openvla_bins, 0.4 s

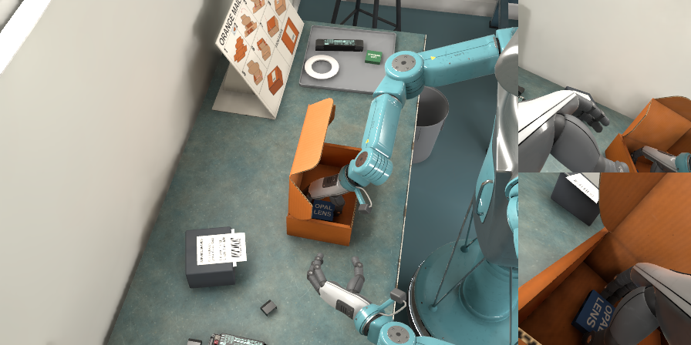R 161 95 1531, 5 59 80, -97 -18 19, 50, tips 15 14 124, 21 78 126, 4 79 125. L 166 188 1282, 8 -63 77, 100 3 -8, 58, tips 15 -10 124, 22 -84 126, 5 -84 125. Base. Camera 2114, -5 -59 -80

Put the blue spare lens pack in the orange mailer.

128 128 128 128 128 128 146 126 106 132 128 144 130 128 136 130 128 128 128 128 128 128 155 128 128 128 128 128 128 128 128 128 128 128 128
